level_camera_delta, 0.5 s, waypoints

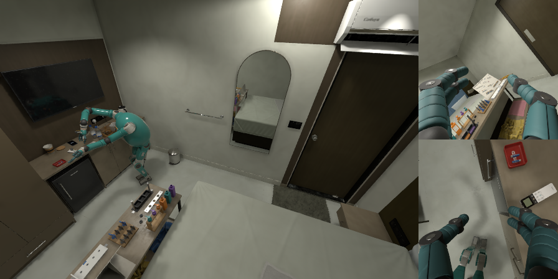R -1510 1185 1623, -22 91 -35, -84 1 54, 69, tips 0 -44 145, 12 43 146, -12 43 146. L -1276 1062 1172, 19 -26 -95, -66 68 -32, 70, tips 0 44 145, 12 -42 147, -12 -44 147. Base. Camera 1414, 1 57 82, 100 -2 0

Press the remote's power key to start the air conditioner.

R501500499500500500501t500500500i500501500m500500500 L501500499500500500501t500500500i500500500m500500500 B501464422
